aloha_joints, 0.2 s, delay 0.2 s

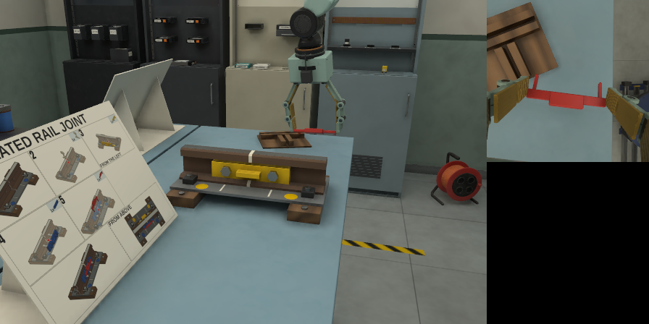R joints 24 50 93 -16 40 87, 764 -392 85, -11 -14 -98, -98 16 9, 139. Torso joints 157. Camera 631 1007 470, 24 -91 -34, -97 -26 0
[0.418, 0.873, 1.627, -0.277, 0.704, 1.527, 0.79, 0.157]

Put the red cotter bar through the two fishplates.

[0.418, 0.890, 1.532, 0.236, 0.899, 1.090, 0.71, 0.157]
